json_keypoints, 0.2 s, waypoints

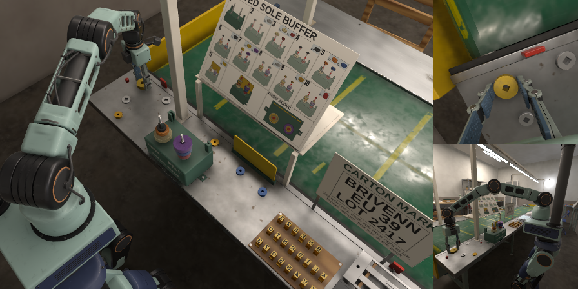R 539 418 25, 0 1 -100, -7 -100 -1, 48. Base. Camera 36 -508 1060, 40 41 -82, 72 -70 0
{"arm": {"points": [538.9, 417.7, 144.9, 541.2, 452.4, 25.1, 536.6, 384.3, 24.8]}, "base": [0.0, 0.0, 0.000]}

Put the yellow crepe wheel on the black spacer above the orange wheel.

{"arm": {"points": [537.5, 416.3, 162.9, 539.2, 446.0, 43.1, 535.7, 387.8, 42.8]}, "base": [-0.1, 0.1, 0.000]}
